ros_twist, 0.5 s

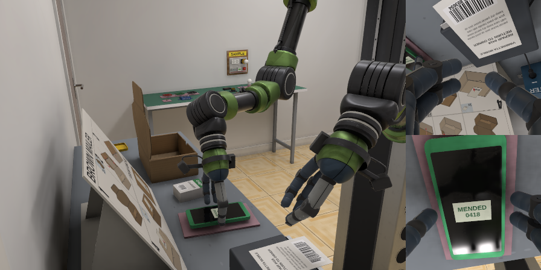R 549 116 965, 0 -1 -100, -13 -99 1, 74, tips 0 -46 146, 12 45 146, -12 45 146. L 510 360 1090, 42 -30 -86, 59 81 1, 23, tips 0 21 145, 12 -20 146, -12 -20 146. Base. Camera 794 738 1376, -31 -89 -32, -94 34 -4

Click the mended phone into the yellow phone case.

right_twist: {linear: {x: 0.000, y: -0.001, z: -0.007}, angular: {x: 0.00, y: 0.00, z: 0.00}}
right_gripper: {position: 0.051}
right_thumb: {thumb_x: 0.000, thumb_y: 0.023, thumb_z: -0.004}
right_index: {index_x: 0.000, index_y: -0.018, index_z: -0.002}
right_middle: {middle_x: 0.000, middle_y: -0.018, middle_z: -0.001}
left_twist: {linear: {x: 0.000, y: 0.000, z: 0.000}, angular: {x: 0.00, y: 0.00, z: 0.00}}
left_gripper: {position: 0.023}
left_thumb: {thumb_x: 0.000, thumb_y: 0.000, thumb_z: 0.000}
left_index: {index_x: 0.000, index_y: 0.000, index_z: 0.000}
left_middle: {middle_x: 0.000, middle_y: 0.000, middle_z: 0.000}
cmd_vel: {linear: {x: 0.000, y: 0.000}, angular: {z: 0.000}}
